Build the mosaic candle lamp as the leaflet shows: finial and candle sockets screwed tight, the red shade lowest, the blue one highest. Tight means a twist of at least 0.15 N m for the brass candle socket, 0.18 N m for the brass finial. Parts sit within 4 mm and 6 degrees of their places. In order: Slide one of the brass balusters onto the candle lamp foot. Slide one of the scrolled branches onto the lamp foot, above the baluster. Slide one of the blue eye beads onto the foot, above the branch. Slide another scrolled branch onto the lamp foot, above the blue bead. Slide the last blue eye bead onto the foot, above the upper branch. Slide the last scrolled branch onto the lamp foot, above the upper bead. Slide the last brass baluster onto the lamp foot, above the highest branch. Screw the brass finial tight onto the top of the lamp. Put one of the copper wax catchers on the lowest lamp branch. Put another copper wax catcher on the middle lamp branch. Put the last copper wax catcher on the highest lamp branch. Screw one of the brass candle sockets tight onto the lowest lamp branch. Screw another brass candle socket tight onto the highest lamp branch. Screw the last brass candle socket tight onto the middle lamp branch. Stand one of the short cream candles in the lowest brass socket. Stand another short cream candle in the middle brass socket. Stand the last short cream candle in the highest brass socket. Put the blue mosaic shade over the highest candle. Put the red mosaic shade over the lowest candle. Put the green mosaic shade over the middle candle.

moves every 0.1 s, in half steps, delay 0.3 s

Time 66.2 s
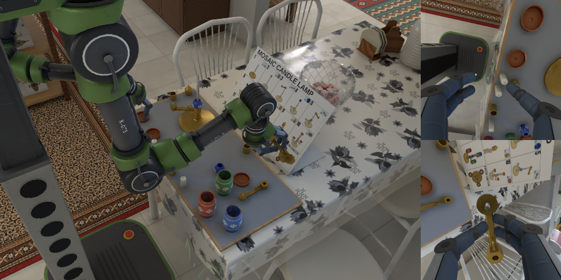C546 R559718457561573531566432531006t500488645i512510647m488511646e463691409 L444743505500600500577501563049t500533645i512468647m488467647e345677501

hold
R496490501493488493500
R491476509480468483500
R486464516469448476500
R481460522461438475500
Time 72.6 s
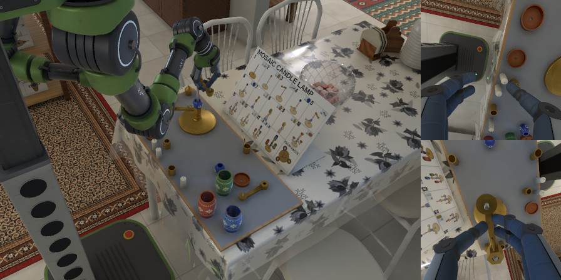C546 R503721530497600495409495459006t500487645i512510646m488511646e466682444 L444742505500600500577501563049t500533645i512468647m488467647e345677502

hold
R500518498498500500500
R500540498
R498558498
R499566496
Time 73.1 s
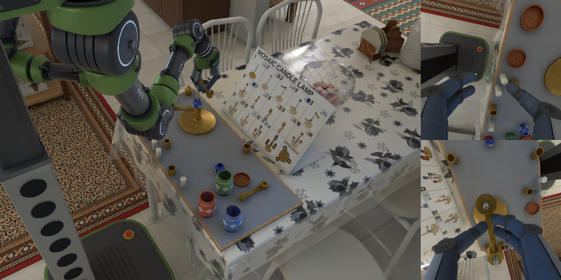C546 R503723530497600496409495459006t500487645i512510646m488511646e466682443 L444742505500600500577501563049t500533645i512468647m488467647e345677502

R499570496
R499568496
R501554496
R501538496
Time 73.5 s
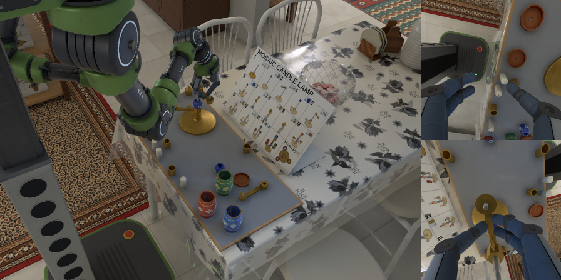C546 R503732530496600494409494459006t500487645i512509646m488511646e466682443 L444742505500600500577501563049t500533645i512468647m488467647e345677501

R500526498
R500520498
hold
R501504496
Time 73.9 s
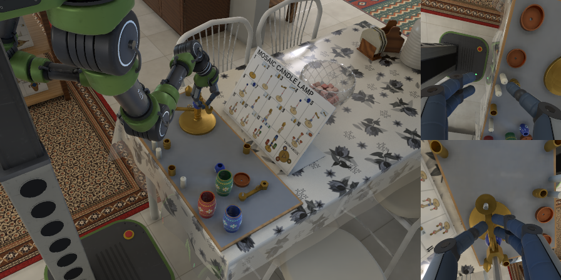C546 R503742530496600494409494459006t500487645i512509646m488511646e466683443 L444742505500600500577501563049t500533645i512468647m488467647e345677502

hold
hold
hold
Rt500509497i500491496m500492497
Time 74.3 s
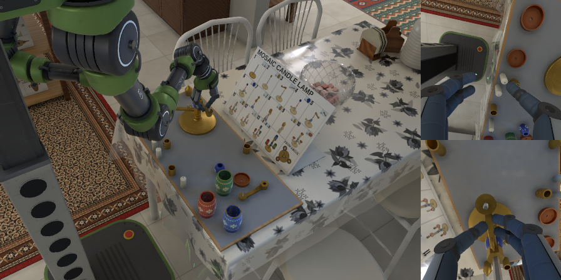C546 R503745530497600495409495459006t500487645i512509646m488511646e466683443 L444742505500600500577501563049t500533645i512468647m488467647e345677502

Rt500501500i500499500m500499500
Rt500498500i500501500m500501500
R498496498t500497500i500503500m500503500
R500480498t500497499i500503499m500504499
R500460500500502500500t500494500i500508500m500506500
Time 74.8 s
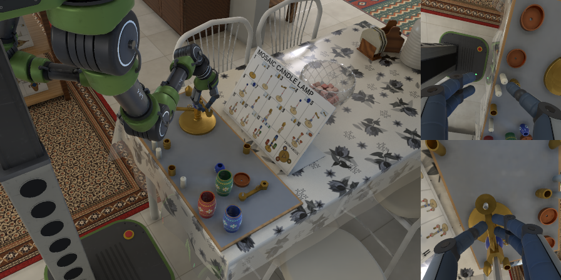C546 R503745530497600495409495459007t500486645i512510646m488511646e466683443 L444742505500600500577501563049t500533645i512468647m488467647e345677501

R502444498500508500500t500496500m500506500
R505438493500518500500
R515444478500538500500t500499500
R525454461500556500500
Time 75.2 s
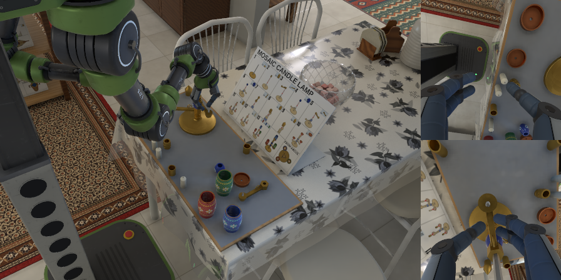C546 R503742530497600495409495459015t500482645i512514646m488515646e466683443 L444742505500600500577501563049t500533645i512468647m488467647e345677502

R533468446500568500500i500501500
R538480436500576500500
R539488434500578500500
R538492438500580498500 L501500496500498500500
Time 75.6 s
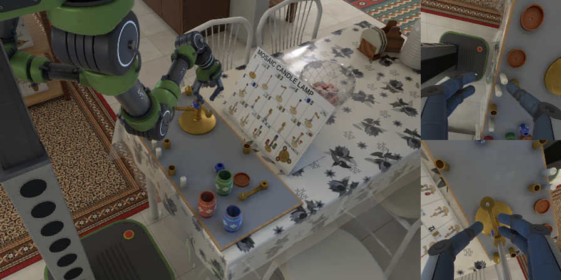C546 R506733527496600496403495478023t500479645i512519647m488519646e466682443 L444742505500600500577501563049t500533645i512468647m488467647e345677501

R536496440502578498500 L509502495500488498500
R538498442506578497500 L519504492500474498500
R538500442513576496500 L530506490500456498500
R540498443519574492500 L538508485498442498500
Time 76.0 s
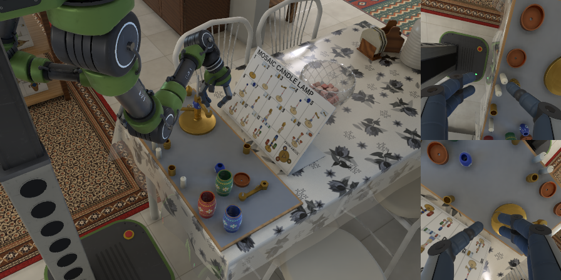C546 R513730517494600499403495525023t500479645i512520647m488520646e468683441 L444742505500600500577501563049t500533645i512468647m488467647e345678502

R540500443525572491500 L542512483498432498500
R539500445532570488500 L543512481496426498500
R537500446536568488500 L541514481496424498500
R537500448539568491500 L541512481495422495500
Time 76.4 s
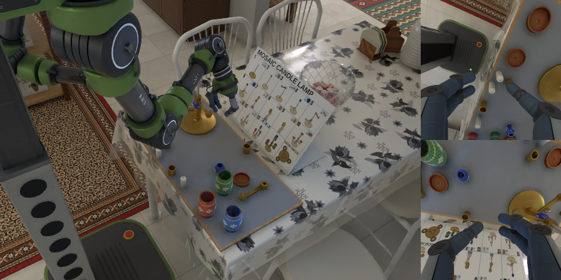C546 R520730507498600508425493566023t500479645i512520647m488520646e470684437 L449744503501600499561500579049t500533645i512468647m488467647e353681504

R534498452539568495500 L541512481495422493500
R532498454538568499500 L543510481493424489500
R528498455538570503500 L542510483494424487500
R528500457536570505500 L542510485492426483500
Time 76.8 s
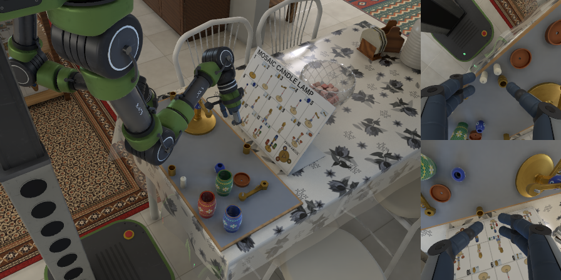C546 R527730498512595527458480589023t500479645i512520647m488520646e468688426 L456746500504600497519502598049t500533645i512468647m488467647e366687503

R525500459535570509500 L542508485489426478500
R523500461533570510500 L542508485487428476500
R523502461530570514500 L540508487485428476500
R523504463528572516500 L540508487483428476500
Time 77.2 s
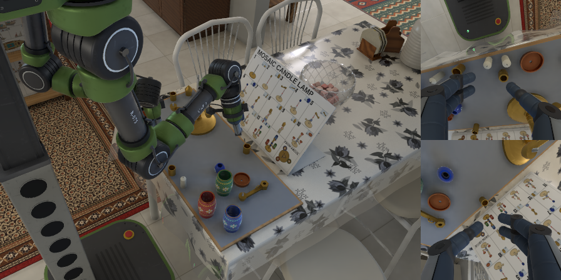C546 R533730491527587541498458591023t500479645i512520647m488520646e465690418 L464748497514599497472507596049t500533645i512468647m488467647e377690501

R523506463528572520500 L536508490483428478500
R519508464523568521500 L534506490482432482500
R514506474516546516500 L521504495487452488500
R506502487 L510502497493476493500
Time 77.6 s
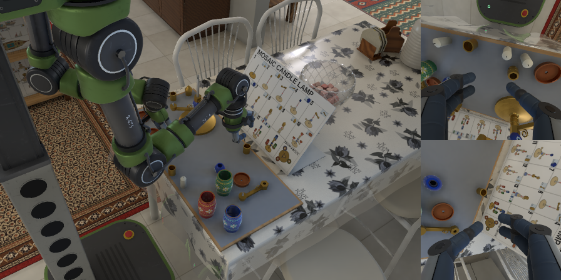C546 R538730484538582543538443573023t500479645i512520647m488520646e464691413 L472750495529596498436521574049t500533645i512468647m488467647e382691499

hold
hold
hold
hold
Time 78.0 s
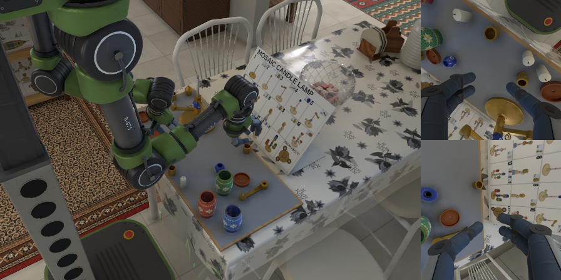C546 R541731479543581539564442551023t500479645i512520647m488520646e463691412 L477751494538593502418532548049t500533645i512468647m488467647e385691498

hold
R498500502 L498498500
L498498502
hold
hold
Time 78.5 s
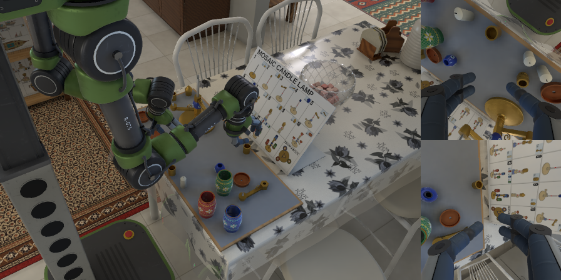C546 R541731479543581539564442550023t500479645i512520647m488520646e463691412 L477751494538592501418533548049t500533645i512468647m488467647e385691498

hold
R506504487507526509500 L511502495493474495500
R513510475514550520500 L521506495485448492500
R518516466515566528500 L529508494481430491500
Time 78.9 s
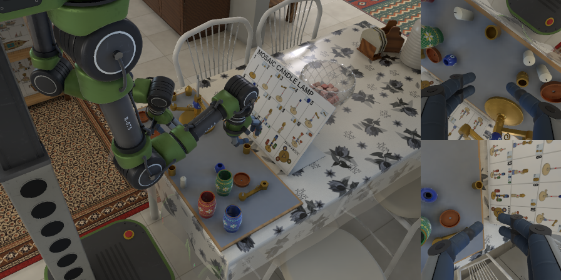C546 R541731480543581539564442550023t500479645i512520647m488520646e463691412 L477751495538592501419533548049t500533645i512468647m488467647e385691498

R521520464514570532500 L529508494478426495500
R519526462510570534500 L529508494480426499500
R519530464507570537500 L527510493479426503500
R517536466503568541500 L527510493481426508500
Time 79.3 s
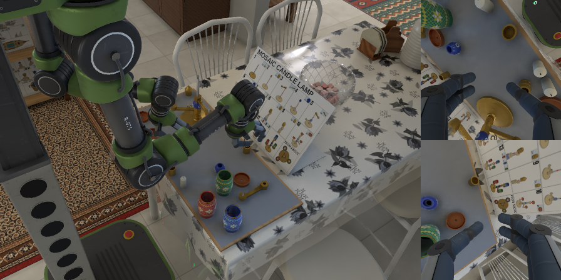C546 R544733476544584532582448525023t500479645i512520647m488520646e465691412 L481752494541591506410539518049t500533645i512468647m488467647e388691498

R515540466501566542500 L527510495480426512500
R513548465494564544500 L527510495482426516500
R513554465492562545500 L525510493484426518500
R510560469490564545500 L525508491485428522500
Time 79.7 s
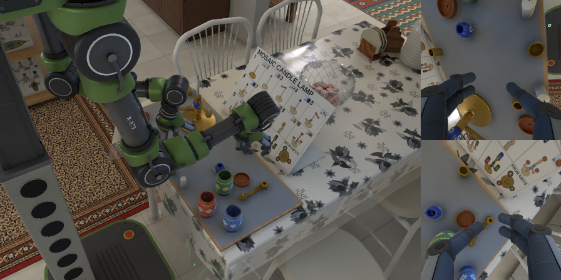C546 R547740469534592518594469485023t500479645i512520647m488520646e469690413 L486754493535593512411537472049t500533645i512468647m488467647e395691497

R510566471491566539500 L525506491487428525500
R507568475494566529500 L525504491486428526500
R505566476498562518500 L525504491488428527500
R502554482499552510500 L525502491488428527500
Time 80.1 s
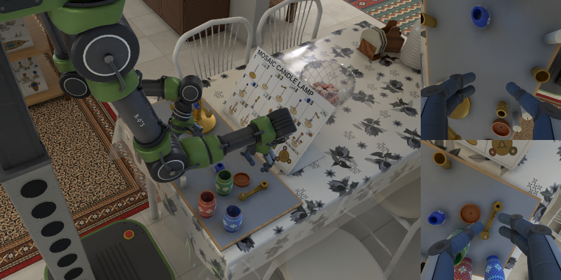C546 R549750463511599504586493450023t500479645i512520647m488520646e478688415 L491756492517597515430522432049t500533645i512468647m488467647e406691497

R502542486499540504500 L528502489491428523500
R501524492500524500500 L528502489493426519500
L530504490494424517500
L530506488494424513500
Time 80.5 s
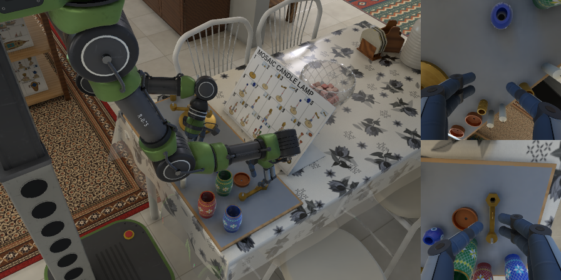C546 R550761459500600500563500423023t500479645i512520647m488520646e483687415 L496757490494599510464507407049t500533645i512468647m488467647e418689497

L532504488493424509500
L534506488493424505500
L536506488496422503500
L536508488496422501500
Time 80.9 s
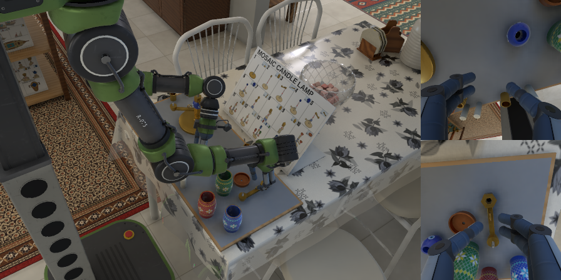C546 R551764458500600500557500418023t500479645i512520647m488520646e482687414 L501758488481598501510502401049t500533645i512468647m488467647e425686499

L538508489498422502500
L540510489498422502500
L540510487498424500500
L538510487498428500500
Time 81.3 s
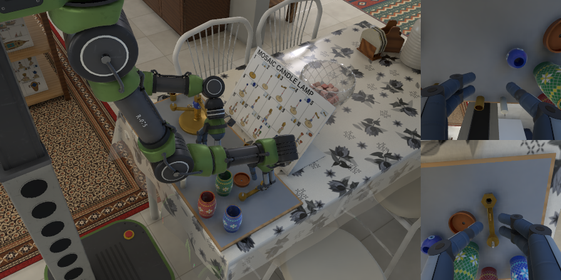C546 R551764458500600500557500418023t500479645i512520647m488520646e482687414 L508759486481597488555501416049t500533645i512468647m488467647e425686499

L538508487496434499500
L532508490498448500500
L525506493498460498500
L513502496
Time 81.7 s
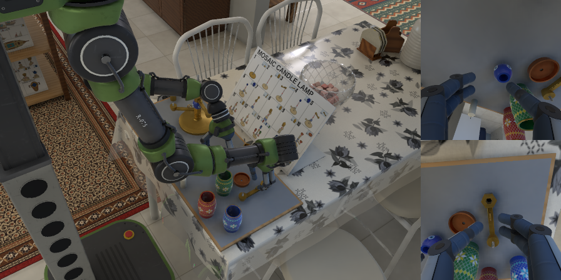C546 R551764458500600500557500418023t500479645i512520647m488520646e482687414 L515761483487597479586501449049t500533645i512468647m488467647e423687499

L504500497500490498500
hold
hold
hold
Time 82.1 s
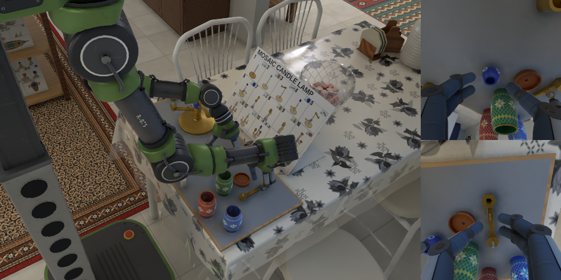C546 R551764458500600500557500418023t500479645i512520647m488520646e482687414 L520762482492597475595500470049t500533645i512468647m488467647e424687498

hold
hold
L496498501
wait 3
L498512498
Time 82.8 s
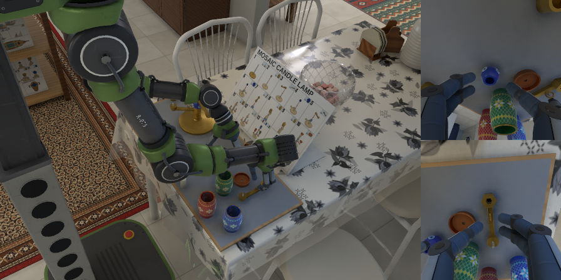C546 R551764458500600500557500418023t500479645i512520647m488520646e482687414 L520762482492597476595500470049t500533645i512468647m488467647e423687498

L497524494
L495536489500498500500
L495540489
L493538489
L493530491
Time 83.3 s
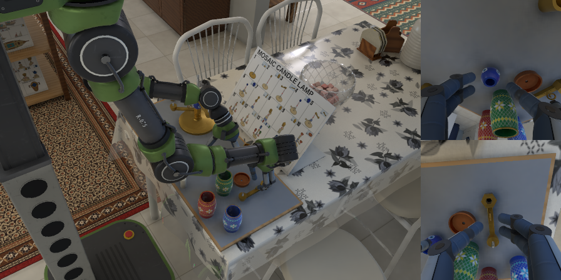C546 R551764458500600500557500418023t500479645i512520647m488520646e482687414 L520764482492597476595500470049t500533645i512468647m488467647e424687498

L495518495
hold
hold
hold
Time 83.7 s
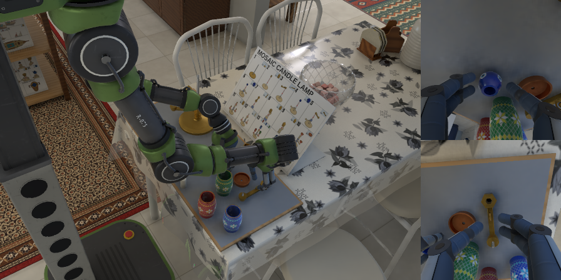C546 R551764458500600500557500418023t500479645i512520647m488520646e482687414 L519771480492597475596500471049t500533645i512468647m488467647e425686497

Lt500496500i500504500m500504500
L498498500t500495500i500505500m500505500
Lt500495500i500505500
Lt500495500i500505500m500505500
Lt500495500i500505500m500505500
Lt500495500i500505500m500505500
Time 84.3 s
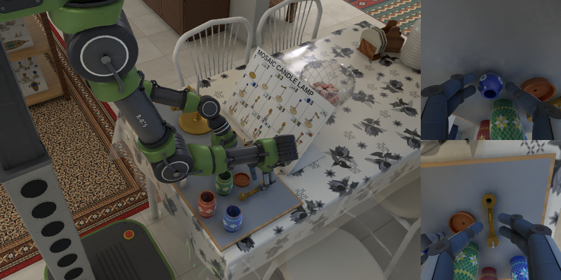C546 R551764458500600500557500418023t500479645i512520647m488520646e482687414 L519772479493597476596500471044t500531646i512470647m488470647e426686497

Lt500495500i500505500m500505500
L498500500t500499500i500505500m500505500
Lt500498499i500502499m500501499
L498496500t500493498i500505499m500504499
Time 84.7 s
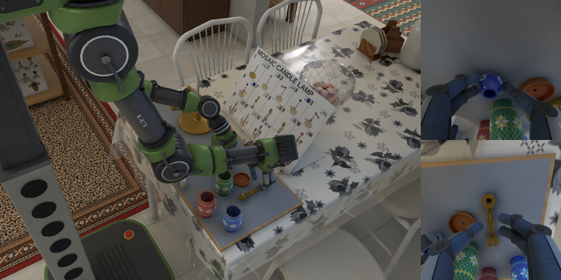C546 R551764458500600500557500418023t500479645i512520647m488520646e482687414 L519772479493597476596500471033t500525646i512475647m488475647e426686497

L498478500t500488496i500508497m500507497
L498458500t500487496i500509497m500509498
L498434504i500510497
L495418505498498500500
L494398511m500510497
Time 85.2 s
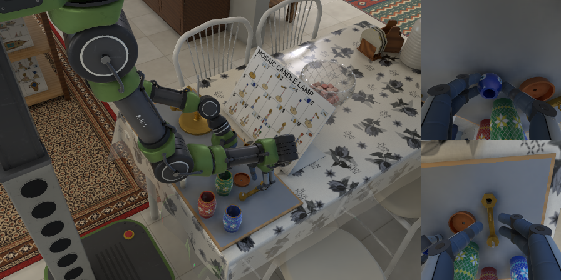C546 R551764458500600500557500418023t500479645i512520647m488520646e482687414 L519771479493597476596500471030t500524645i512477647m488477646e425686497

L494382513500496502500
L492372517500494502500
L491368519
L491368525502496500500
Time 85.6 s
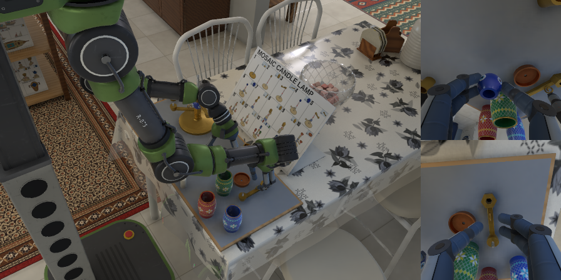C546 R551764458500600500557500418023t500479645i512520647m488520646e482687414 L519758480493597475596499472029t500523645i512477647m488477647e420688497

L488368531
L482376546502496498500
L476388563502496498500
L467410586500492502500
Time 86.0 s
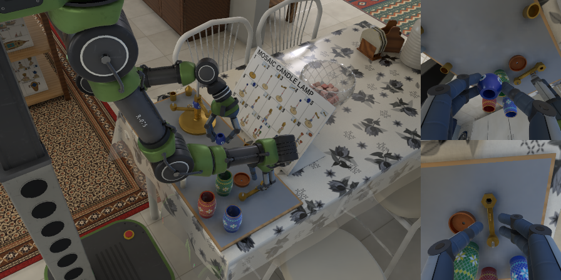C546 R551764458500600500557500418023t500479645i512520647m488520646e482687414 L518735484494597475597500475029t500523645i512477646m488477646e418689498

L460432604498490504500
L457458617498490504500
L454476625498490502500
L451490627500492502500
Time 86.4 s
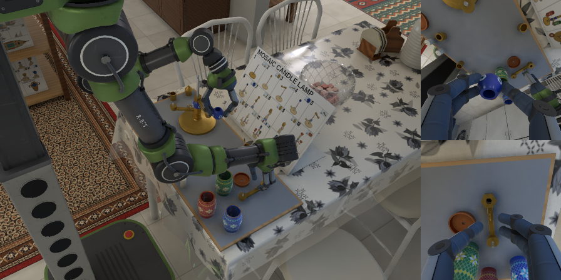C546 R551764458500600500557500418023t500479645i512520647m488520646e482687414 L514715494496597476598499478029t500523645i512477646m488477646e418689500

L451496627500494502500
L452500619500496500500
R498498500 L458500609500496500500
L464498588
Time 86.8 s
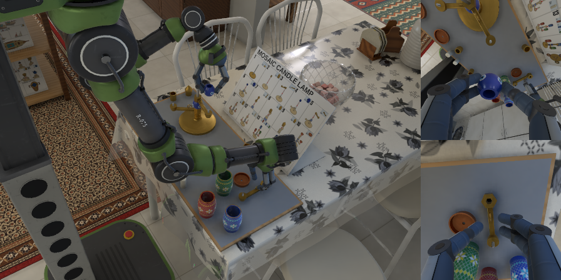C546 R551764458500600500557500418023t500479645i512520647m488520646e482687414 L506710515496597474599500484029t500523645i512477646m488477646e416689505

L473498565502498500500
L485498536
L492500515
hold
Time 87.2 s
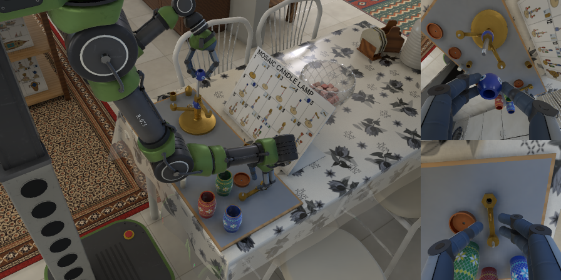C546 R551764458500600500557500418023t500479645i512520647m488520646e482687414 L499710535497596474599500487029t500523645i512477646m488477646e415688509

hold
hold
hold
R496512499t500502500i500497500m500498500 L500502512502500502500
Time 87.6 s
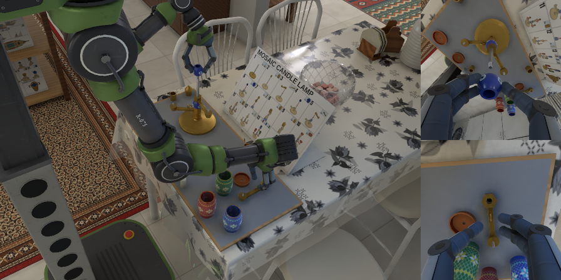C546 R551764458500600500557500418023t500479645i512520647m488520646e482687414 L497710540497597474599500487029t500523645i512477646m488477646e415688511

R494526499500502500500t500505499i500496499m500497500 L501508524501500504500
R494540499t500502500i500498500m500498500 L501512522
R496546499t500506498i500495498m500496499 L500514512
R498544500t500499500i500501500m500501500 L499514504
R498536498t500499501i500501501m500500501 L498516500
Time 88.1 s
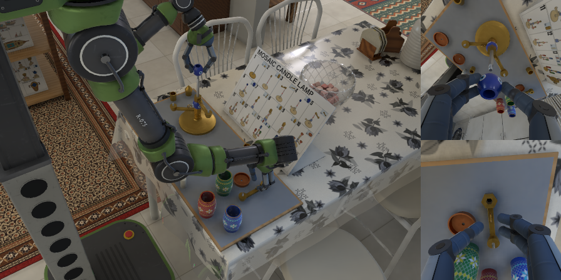C546 R550766458500600500557500418020t500481645i512518647m488518646e482687414 L497710541496597475599501487029t500523645i512477646m488477646e416688512

R498520498i500502501m500501501 L496522498
L496526498
L498528500
L498530500
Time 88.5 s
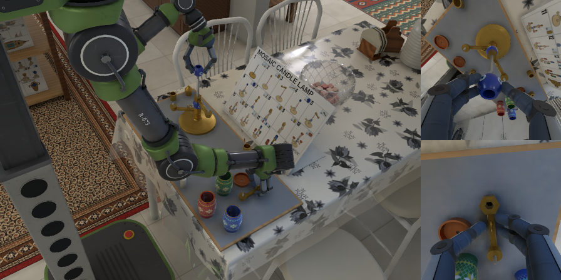C546 R550773458500600500557500418017t500483645i512517646m488517646e485686415 L497713543495597475599502487029t500523645i512477646m488477646e416688512

L498542500
L498554498
Rt500499500 L498568498
L498574500
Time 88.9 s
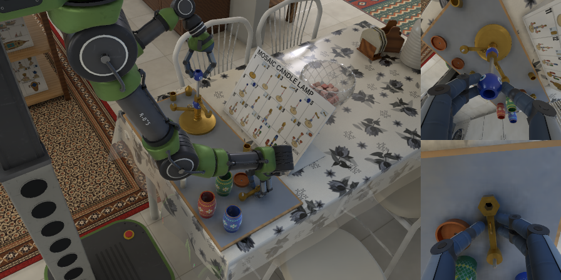C546 R550774458500600500557500418018t500482645i512517647m488517647e485686416 L497719543495597475599502487029t500523645i512477646m488477646e415688511

L498566500
L498550500
L498534500
L498524500
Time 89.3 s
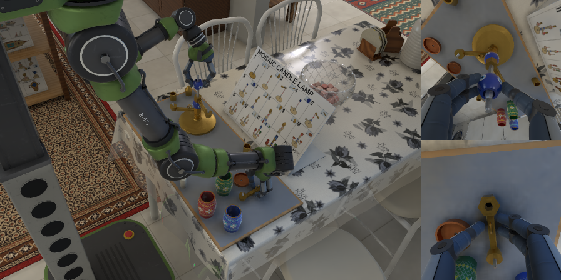C546 R550774458500600500557500418018t500482645i512517646m488517647e485686416 L497730543495597475599502487029t500523645i512477646m488477646e413689510

L498514500
hold
L498500498
hold
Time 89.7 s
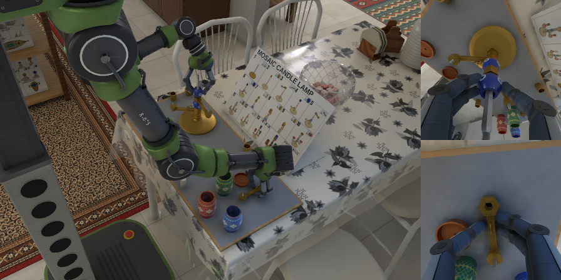C546 R550774458500600500557500418018t500482645i512517646m488517647e485686416 L497738543495597475599502487029t500523645i512477646m488477646e412689509

Rt500499501
hold
hold
hold
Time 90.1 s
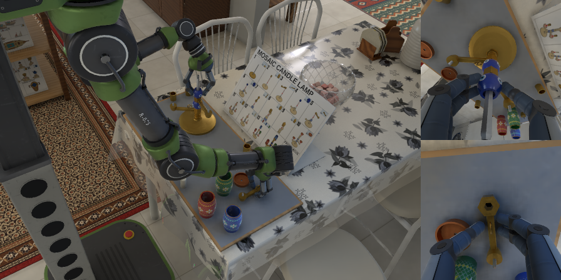C546 R550774458500600500557500418018t500482646i512517646m488517647e485686416 L497738543495597475599502487029t500523645i512477646m488477646e412689509

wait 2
R498502500t500505500i500495500m500495500 L498500498t500495499i500505499m500505499
Lt500499500i500501500m500501500
Rt500505500m500495500 Lt500502500i500498500m500498500
Rt500506500i500495500m500494500 L500498500t500502500i500497500m500497500
R498500498t500507499i500495500m500494500 L501482504t500503500i500496500m500496500
Rt500507499i500495500m500497500 L501464508t500507500i500493500m500493500
Rt500506498i500497499m500496499 L503446510502500500500
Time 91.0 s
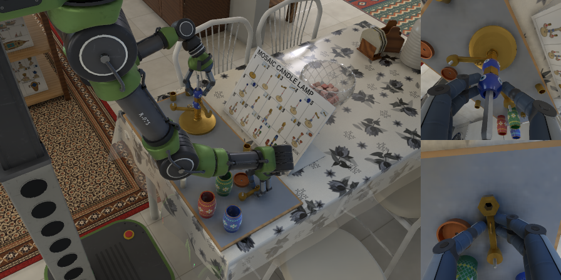C546 R550774459500600500557501418013t500484646i512514647m488514647e485686416 L497738543495597475599502487031t500525645i512477647m488476647e412689509

Rt500513494i500492496m500490495 L501434510502502500500
R498500498t500521489i500486493m500484492 L497418506504506499500
R498498498t500523488i500484492m500482491 L490406501506510499500t500501500i500499500
L471400490508514499500
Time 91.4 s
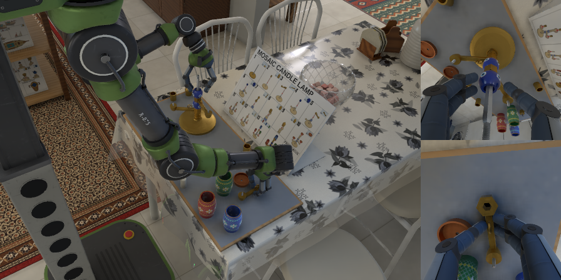C546 R550774459500600500557501418009t500485647i512511647m488512648e485686416 L497734544495597475599502487043t500530645i512471647m488470647e413689510

R498492498t500521490 L450402481508516499500
R498476500i500483492 L421424474508518497500
R500458502500496500500 L399448469508520497500
R500444518500484500500 L384474465508520497500
